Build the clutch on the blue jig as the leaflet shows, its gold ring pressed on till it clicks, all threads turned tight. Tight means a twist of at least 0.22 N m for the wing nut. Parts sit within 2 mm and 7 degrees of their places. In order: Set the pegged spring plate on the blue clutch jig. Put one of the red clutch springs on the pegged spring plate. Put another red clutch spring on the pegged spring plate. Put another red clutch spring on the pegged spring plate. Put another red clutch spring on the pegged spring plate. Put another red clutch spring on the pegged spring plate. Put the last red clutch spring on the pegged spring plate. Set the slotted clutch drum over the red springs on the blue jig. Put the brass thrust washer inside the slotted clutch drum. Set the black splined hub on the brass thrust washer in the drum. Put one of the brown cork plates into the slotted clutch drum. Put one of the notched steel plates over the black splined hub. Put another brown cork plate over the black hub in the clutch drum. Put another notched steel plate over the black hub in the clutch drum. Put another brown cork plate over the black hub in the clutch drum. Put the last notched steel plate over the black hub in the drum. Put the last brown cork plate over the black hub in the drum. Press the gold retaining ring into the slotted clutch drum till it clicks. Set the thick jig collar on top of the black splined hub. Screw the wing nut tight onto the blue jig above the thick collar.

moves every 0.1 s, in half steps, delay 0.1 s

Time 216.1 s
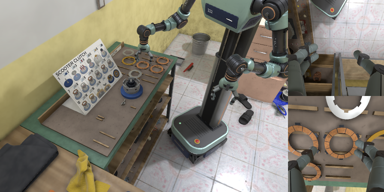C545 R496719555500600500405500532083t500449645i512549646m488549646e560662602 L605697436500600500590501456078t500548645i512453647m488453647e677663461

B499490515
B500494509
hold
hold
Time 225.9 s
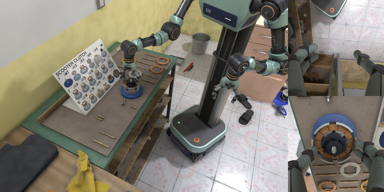C545 R476709491499600500410499544081t500450646i512549647m488549647e541653541 L607698437499600500591501459078t500548645i512453647m488453647e678663465

R512496564
R511506577
R509520585
R507530589
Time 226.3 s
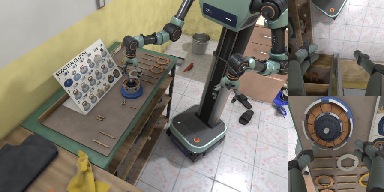C545 R478709505499600500410499544080t500451646i512548647m488548647e545660553 L607698437499600500591501459078t500548645i512453647m488453647e678663465

R506538588
R505542586
R504542577
R503540565
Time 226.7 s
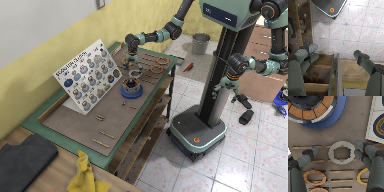C545 R480718524499600500410499544080t500451646i512548647m488548647e547664569 L607698437499600500591501459078t500548645i512453647m488453647e678663465

R502532549
R502522535
R501512519
hold
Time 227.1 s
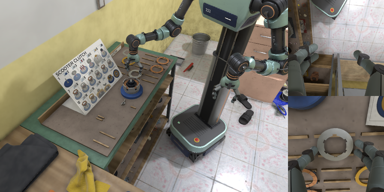C545 R480725534499600500410499544080t500451646i512548647m488548647e548665576 L607698438499600500591501459078t500548645i512453647m488453647e678663465

hold
hold
hold
R503502501
R504506502
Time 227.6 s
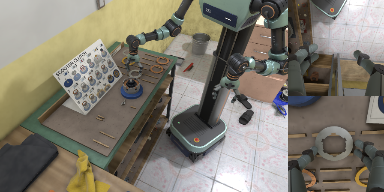C545 R480725534499600500410499544080t500451646i512548647m488548647e548665576 L607698437499600500591501459078t500548645i512453647m488453647e678663465

R503508505
R503508505
R502508503
R503508501
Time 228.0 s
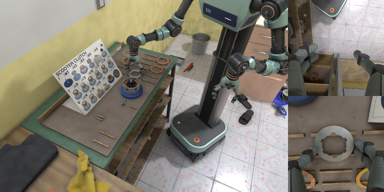C545 R480727534499600500410499544080t500451646i512548647m488548647e548665576 L607698437499600500591501459078t500548645i512453647m488453647e678663465

R503506501
R501504502
hold
hold
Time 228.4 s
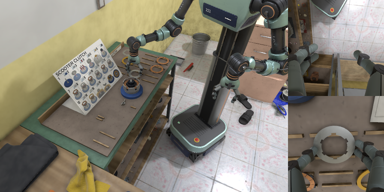C545 R480728534499600500410499544080t500451646i512548647m488548647e548665576 L607698437499600500591501459078t500548645i512453647m488453647e678663465

Rt500503500i500496500m500496500
Rt500504500i500495500m500495500
Ri500495500m500495500
Rt500503500i500495500m500495500
Rt500503500i500495500m500495500
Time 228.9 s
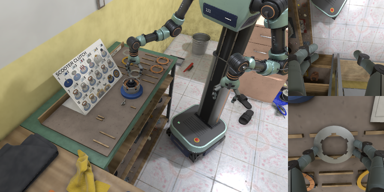C545 R480728534499600500410499544073t500454645i512543647m488543647e548665576 L607698437499600500591501459078t500548645i512453647m488453647e678663465

R503500501t500498500i500499500m500495500
Rt500503500i500497500m500497500
Rt500508500i500494500m500494500
Rt500512499i500492499m500492499
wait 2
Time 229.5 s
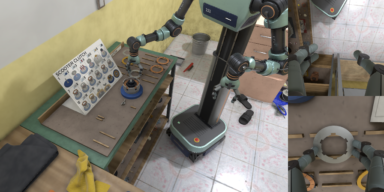C545 R480728534499600500410499544072t500453645i512543646m488543646e549665576 L607698437499600500591501459078t500548645i512453647m488453647e678663465

R501494502
R500486500
R499470488
R498454472500500500500
R497442456
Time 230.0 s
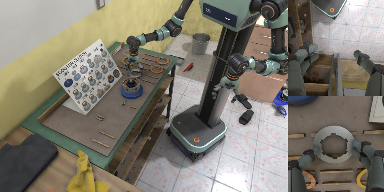C545 R480724533499600500410499544072t500453645i512543646m488543646e548665574 L607698438499600500591501459078t500548645i512453647m488453647e678663465

R498438446
R498438439
R496440433
R494444427
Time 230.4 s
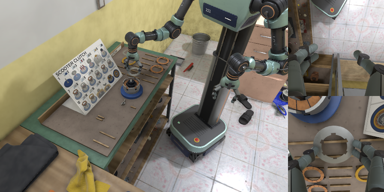C545 R479711520499600500410499544072t500453645i512543646m488543646e545662562 L607698437499600500591501459078t500548645i512453647m488453647e678663465

R495452424
R496460423500502500500
R496472426
R496484433
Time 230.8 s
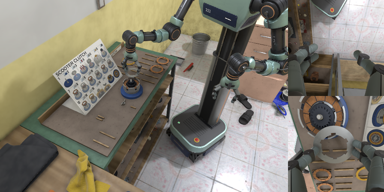C545 R477702504499600501411499545072t500453645i512543646m488543646e542656547 L607698437499600500591501459078t500548645i512453647m488453647e678663465

R496494440
R497502456
R500504471
R501502487
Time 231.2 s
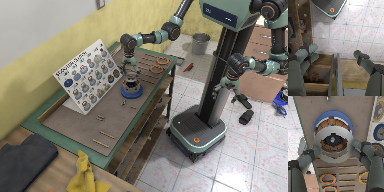C545 R476702492499600501411499545072t500453645i512543646m488543646e540652540 L607698437499600500591501459078t500548645i512453647m488453647e678663465

hold
R501498502
hold
hold
R499500503
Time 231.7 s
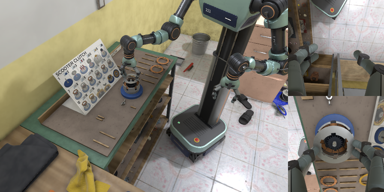C545 R476702490499600501411499545072t500453645i512543646m488543646e540651538 L607698437499600500591501459078t500548645i512453647m488453647e678663465

R499506503
R501520502
R502534503
R502532503
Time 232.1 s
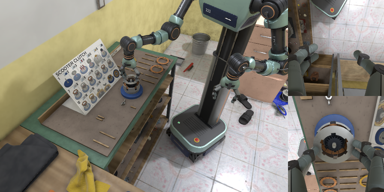C545 R476706490499600501411499545072t500453645i512543646m488543646e540651539 L607698437499600500591501459078t500548645i512453647m488453647e678663465

R501524502
R501514502
R501506502
Rt500508500i500494500m500494500
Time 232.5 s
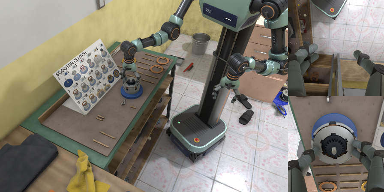C545 R476711490499600501411499545072t500453645i512543646m488543646e540651539 L607698437499600500591501459078t500548645i512453647m488453647e678663465

R502496503t500503500i500500501m500500501
Rt500499500i500504500m500504500
Rt500498500i500504500m500504500
hold
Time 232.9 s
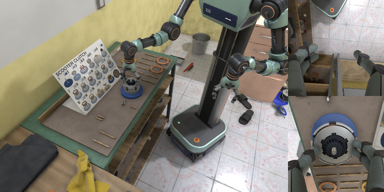C545 R476711490499600501411499545073t500454645i512544647m488544647e540652539 L607698437499600500591501459078t500548645i512453647m488453647e678663465

hold
R501492502
R503486505
R513486520
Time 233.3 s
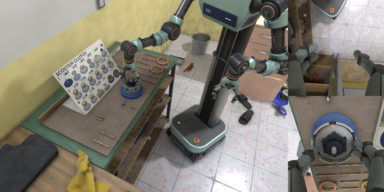C545 R476709491499600501411499545078t500452645i512547647m488547647e540652539 L607698437499600500591501459078t500548645i512453647m488453647e678663465

R526492538t500497500i500503500m500503500
R537498555
R547504567t500498500
R557512577
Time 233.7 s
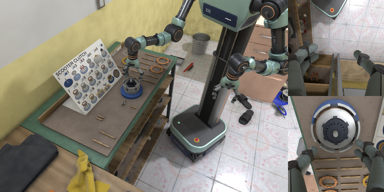C545 R484709501499600500411499545083t500450645i512549647m488549647e548660547 L607698437499600500591501459078t500548645i512453647m488453647e678663465

R563518583
R563522583
R565524586
R563526583
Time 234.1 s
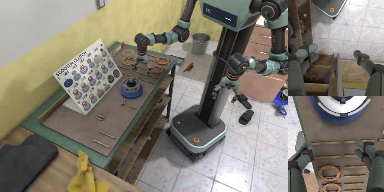C545 R498713519499600500411499545083t500450645i512549647m488549647e563668564 L607698437499600500591501459078t500548645i512453647m488453647e678663465

R563528583
R562528581
R560528578
R554524570
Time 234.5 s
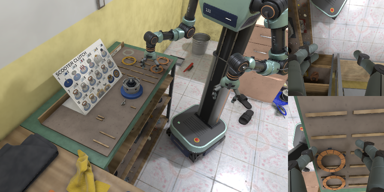C545 R510719534499600500411499545083t500450645i512549647m488549647e573670578 L607698437499600500591501459078t500548645i512453647m488453647e678663465

R547520560
R537518548
R524512532
R513504515
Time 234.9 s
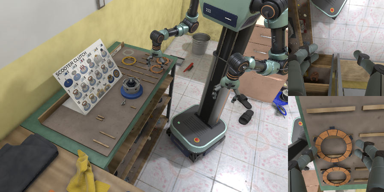C545 R520724547499600500411499545083t500450645i512549647m488549647e582667596 L607698438499600500591501459078t500548645i512453647m488453647e678663465

hold
hold
hold
R501504502
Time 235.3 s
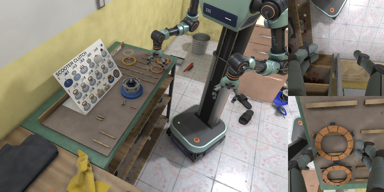C545 R520724547499600500411499545083t500450645i512549647m488549647e583667597 L607698437499600500591501459078t500548645i512453647m488453647e678663465

R502508503
R504510502
R504510502
R502508503
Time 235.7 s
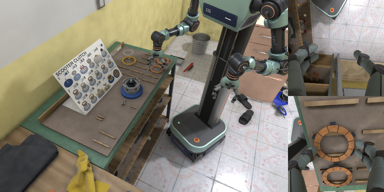C545 R520726548499600501411499545083t500450645i512549647m488549647e583667596 L607698437499600500591501459078t500548645i512453647m488453647e678663465

R501508502
R501508502
R500504500
hold
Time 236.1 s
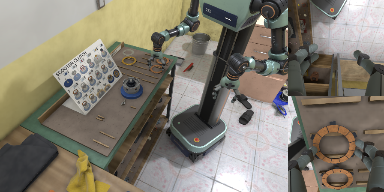C545 R520728548499600500411499545083t500450645i512549647m488549647e583667596 L607698437499600500591501459078t500548645i512453647m488453647e678663465

R501500502
Rt500505500i500496500m500496500
R501500502t500506500m500495500
Ri500495500
Ri500495500m500495500
Rt500498500i500495500m500495500
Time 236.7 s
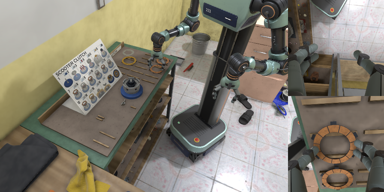C545 R520728548499600501411499545076t500453645i512546647m488546647e583667596 L607698437499600500591501459078t500548645i512453647m488453647e678663465

Ri500499500m500500499
Rt500503500i500497500m500497500
Rt500510500i500494500m500494500
Rt500513500i500491500m500491500
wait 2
R501496502
R499488498i500490499
